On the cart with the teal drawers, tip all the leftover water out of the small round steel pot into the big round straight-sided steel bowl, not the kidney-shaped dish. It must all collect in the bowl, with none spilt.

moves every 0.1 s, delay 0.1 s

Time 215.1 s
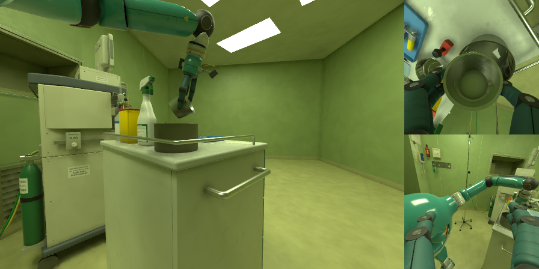C503 R556438265403507523522485596126t500425646i512574647m488574647e604503221 L485483380475594524494523403071t500547645i512457646m488460647e433438334

L508497508498494483500
L509497508499494483500
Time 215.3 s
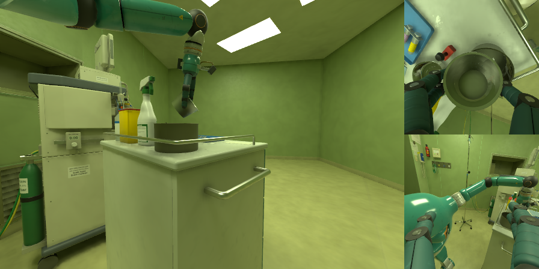C503 R556438265403507523522485596126t500425646i512574647m488574647e604503221 L487483382487597521503522402071t500547645i512457646m488460647e431439334

L513498509500493483500
L516499511500493483500
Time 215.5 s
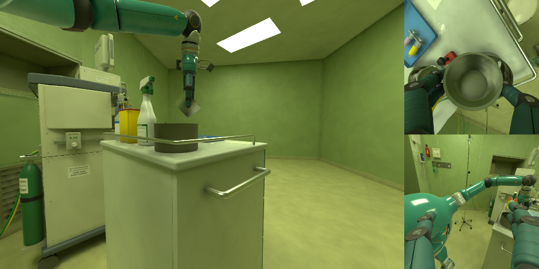C503 R556438265403507523522485596126t500425646i512574647m488574647e604503221 L489482384498598520510520402071t500547645i512457646m488460647e429441334

L518500511501494483500
L518501511501494483500
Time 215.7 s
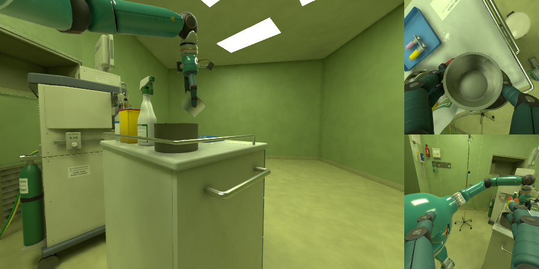C503 R556438265403507523522485596126t500425646i512574647m488574647e604503221 L493482386510598520518518403071t500547645i512457646m488460647e428442334

L519503511501494483500
L521505512502493482500
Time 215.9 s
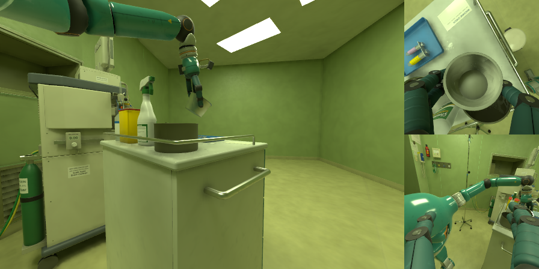C503 R556438265403507523522485596126t500425646i512574647m488574647e604503221 L498482389521595521524516404071t500547645i512457646m488460647e426443334

L523507512503494482500
L524509513503494483500
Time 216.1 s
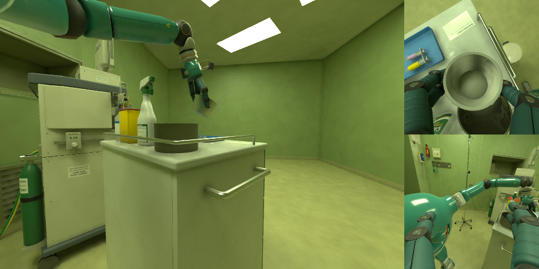C503 R556438265403507523522485596126t500425646i512574647m488574647e604503221 L503483391533592524531513406071t500547645i512457646m488460647e425445334

L523511512504494483500e496504500
L521513510504494483500
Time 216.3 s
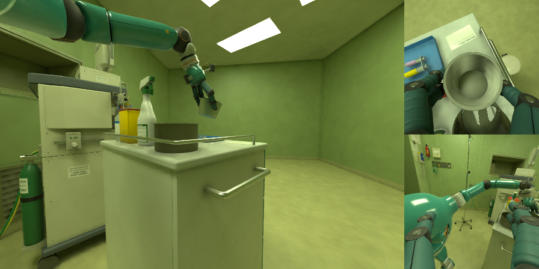C503 R556438265403507524522485596126t500425646i512574647m488574647e604503221 L508485394543586527537511408071t500547645i512457646m488460647e424446334

L518517508504494484500
L516523508504495486500
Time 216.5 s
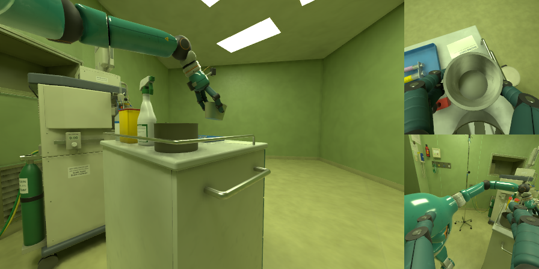C503 R556438265403507523522485596126t500425646i512574647m488574647e604503221 L513488397552579532543508410071t500547645i512457646m488460647e423447334

L511531506503497492500
L506537503501499497500
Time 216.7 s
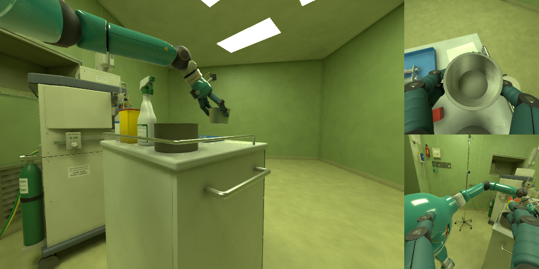C503 R556438265403507523522485596126t500425646i512574647m488574647e605503221 L517493399559572537547506412071t500547645i512457646m488460647e422449334

L502536500
L500531500
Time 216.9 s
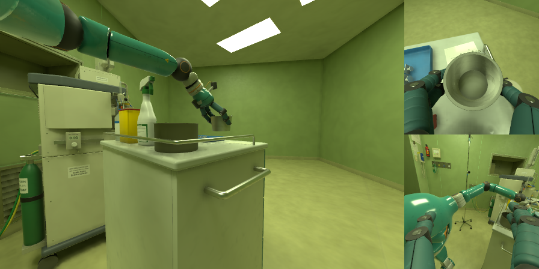C503 R556438265403507523522485596126t500425646i512574647m488574647e604503221 L519501400560571538548506413071t500547645i512457646m488460647e423450335

L500524499
L500517499
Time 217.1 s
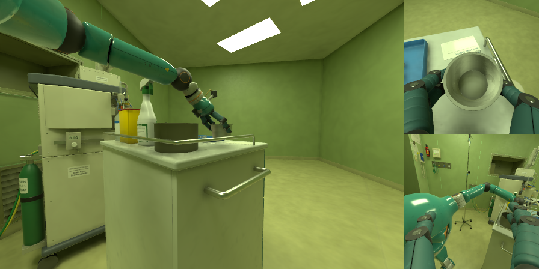C503 R556438265403507524522485596126t500425646i512574647m488574647e604503221 L519508400560570538548506413071t500547645i512457646m488460647e424452336

L500510500
L499506500
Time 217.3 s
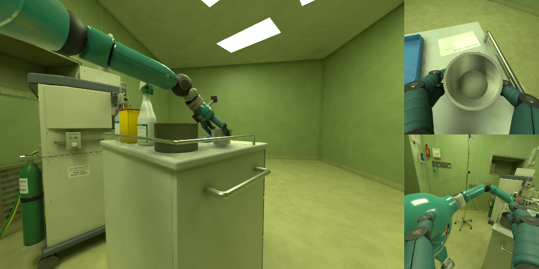C503 R556438265403507524522485596126t500425646i512574647m488574647e604503221 L519512400560570538548506413071t500547645i512457646m488460647e424452336

L500502500
hold
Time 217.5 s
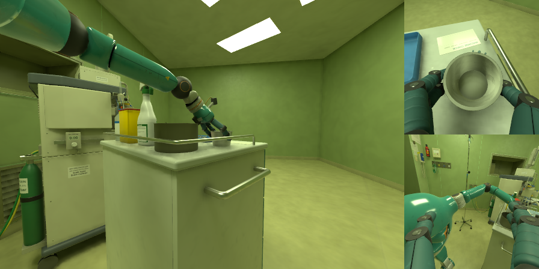C503 R556438265403507523522485596126t500425646i512574647m488574647e604503221 L519513400560570538548506413071t500547645i512457646m488460647e424453336

hold
hold
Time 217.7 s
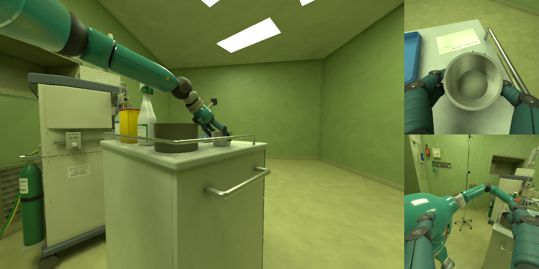C503 R556438265403507523522485596126t500425646i512574647m488574647e604503221 L519513399560570538548506413071t500547645i512457646m488460647e425453337

Lt500494500i500505500m500505499
Lt500499500i500500501m500501500
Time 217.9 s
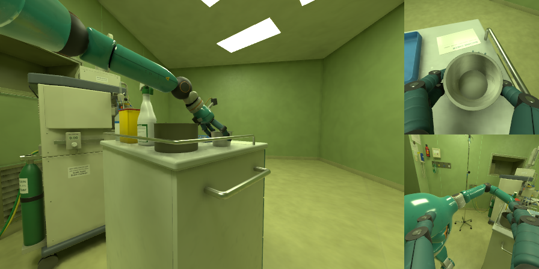C503 R556438265403507523522485596126t500425646i512574647m488574647e604503221 L519513400560571538548506413071t500547645i512457646m488460647e425453337

L500500500t500501500i500498500m500498500
Lt500502500i500497500m500497500
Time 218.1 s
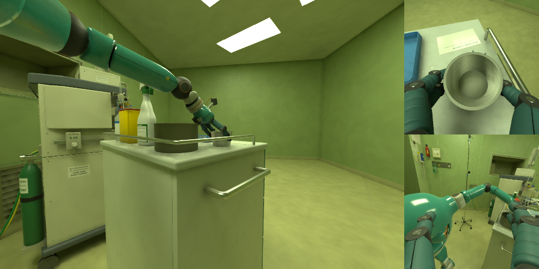C503 R556438265403507523522485596126t500425646i512574647m488574647e604503221 L519513400560571538548506413073t500548645i512456647m488460646e425453337

Lt500504500i500497499m500496500
Lt500508500i500492500m500489500
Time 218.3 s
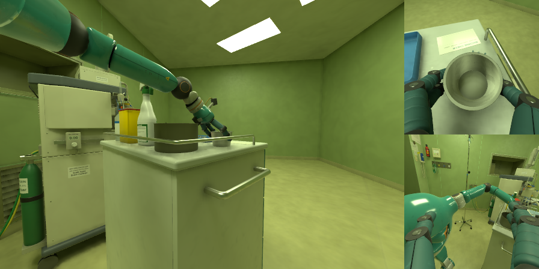C503 R556438265403507523522485596126t500425646i512574647m488574647e604503221 L519513400560570538548506413076t500549645i512455647m488458646e425453337

Lt500511500i500487500m500484500
Lt500507500
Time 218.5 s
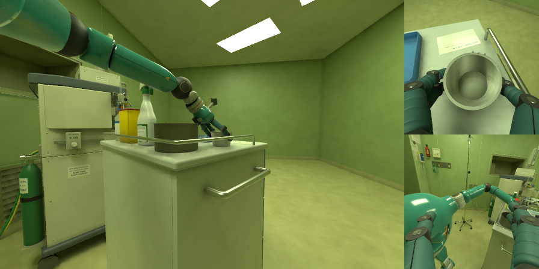C503 R556438265403507523522485596126t500425646i512574647m488574647e604503221 L519513400560570538548506413083t500553645i512452646m488454647e425453337

Li500494500m500493500
hold
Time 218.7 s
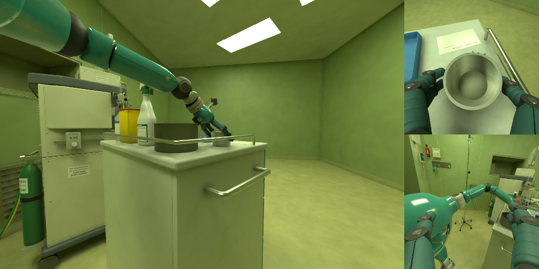C503 R556438265403507523522485596126t500425646i512574647m488574647e604503221 L519513400560570538548506413099t500559645i512443647m488444647e425453337

hold
hold
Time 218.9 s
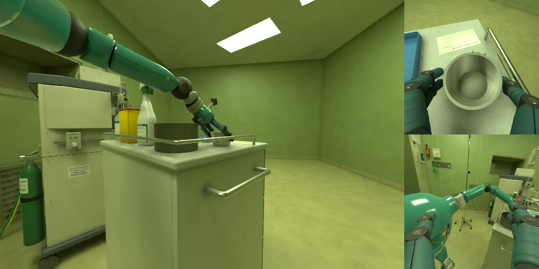C503 R556438265403507523522485596126t500425646i512574647m488574647e604503221 L519513400560570538548506413101t500559645i512442647m488442647e425453337

L498497499
L495492498
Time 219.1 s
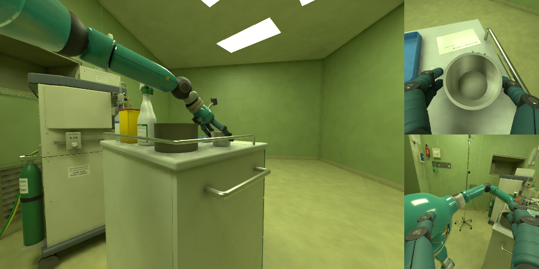C503 R556438265403507523522485596126t500425646i512574647m488574647e604503221 L519513400560570538548506413101t500559645i512442647m488441647e425453337

L491482495
L485470490
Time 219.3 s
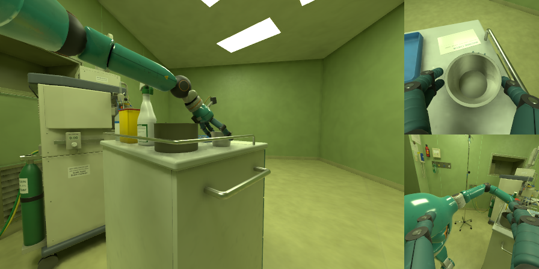C503 R556438265403507523522485596126t500425646i512574647m488574647e604503221 L518512399560570538548506413101t500559645i512442647m488441647e423453336

L480461487
L478457486
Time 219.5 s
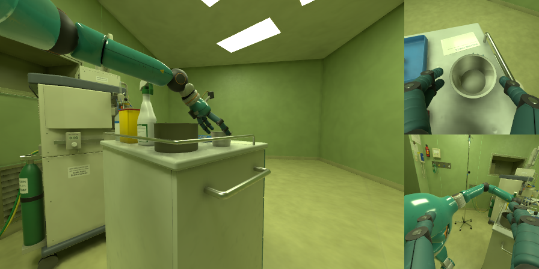C503 R556438265403507523522485596126t500425646i512574647m488574647e604503221 L515505397560570538548506413101t500559645i512442647m488441647e419452334

L479456486
L480458487
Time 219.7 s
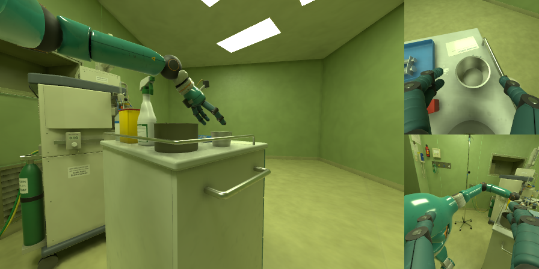C503 R556438265403507523522485596126t500425646i512574647m488574647e604503221 L510496394560570538548506413101t500559645i512442647m488441647e413453330

L484467490
L490478494
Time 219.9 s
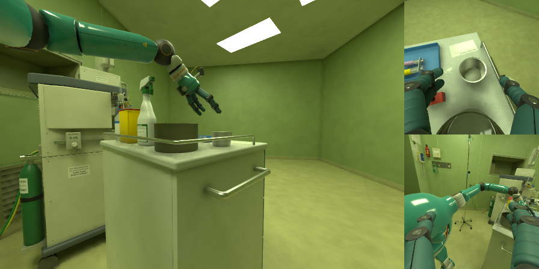C503 R556438265403507523522485596126t500425646i512574647m488574647e604503221 L505486391560570538548506413101t500560645i512442647m488441647e409454328

L495488497
hold
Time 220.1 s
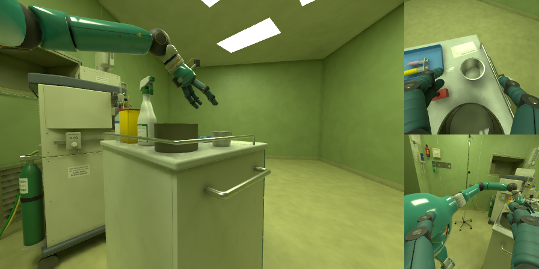C503 R556438265403507523522485596126t500425646i512574647m488574647e605503221 L503481389560570538548506413101t500560645i512442647m488441647e407454327

hold
hold
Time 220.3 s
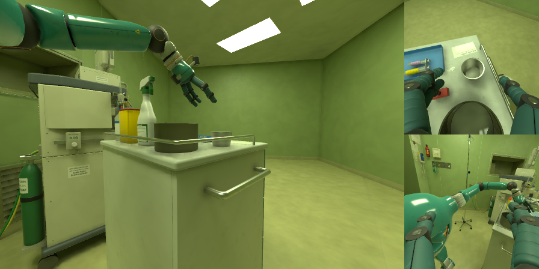C503 R556438265403507523522485596126t500425646i512574647m488574647e604503221 L502480389560570538548506413101t500560645i512442647m488441647e407454326

L500500500
hold
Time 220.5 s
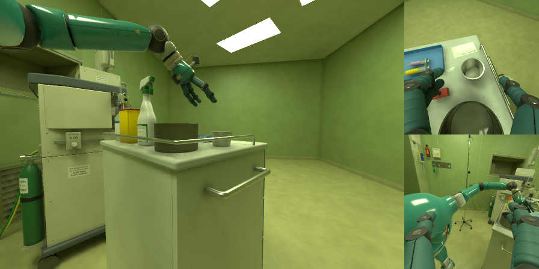C503 R556438265403507523522485596126t500425646i512574647m488574647e604503221 L502480389560570538548506413101t500560645i512442647m488441647e407454326

hold
hold
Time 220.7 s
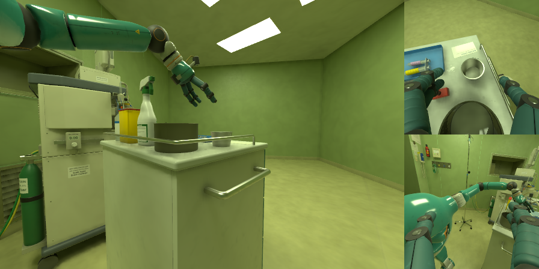C503 R556438265403507523522485596126t500425646i512574647m488574647e604503221 L502480389560571538548506413101t500560645i512442647m488441647e407454326

hold
hold
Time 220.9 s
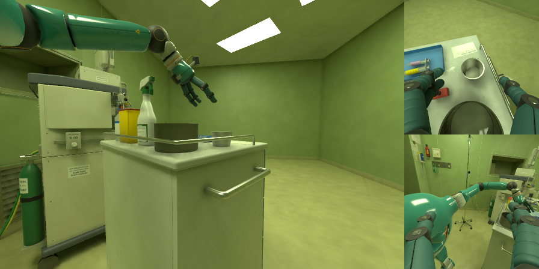C503 R556438265403507523522485596126t500425646i512574647m488574647e604503221 L502480389560570538548506413101t500560645i512442647m488441647e407454326

hold
hold
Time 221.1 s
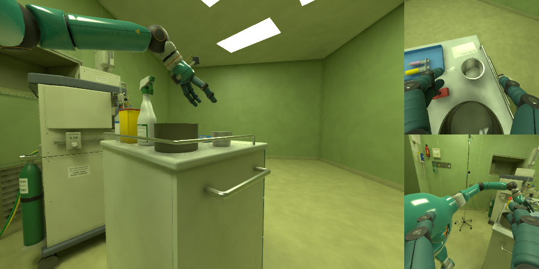C503 R556438265403507523522485596126t500425646i512574647m488574647e604503221 L502480389560570538548506413101t500560645i512442647m488441647e407454326

hold
hold
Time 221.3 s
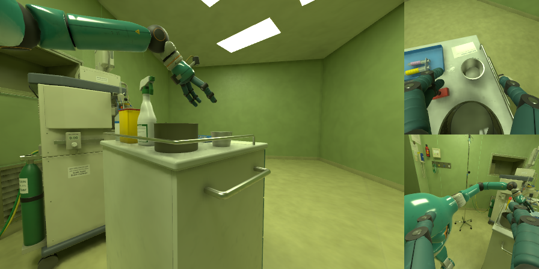C503 R556438265403507523522485596126t500425646i512574647m488574647e604503221 L502480389560570538548506413101t500560645i512442647m488441647e407454326

hold
hold
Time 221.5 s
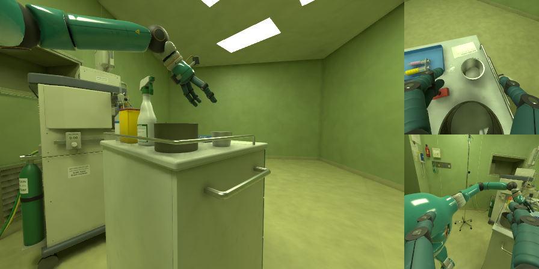C503 R556438265403507523522485596126t500425646i512574647m488574647e604503221 L502480389560570538548506413101t500560645i512442647m488441647e407454326

hold
hold
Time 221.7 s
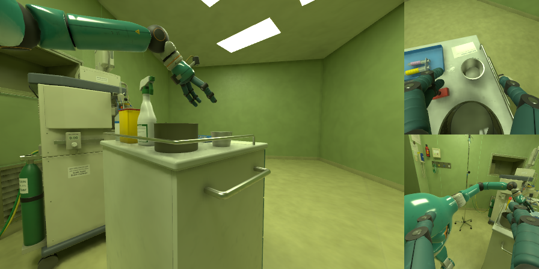C503 R556438265403507523522485596126t500425646i512574647m488574647e604503221 L502480389560570538548506413101t500560645i512442647m488441647e407454326

done
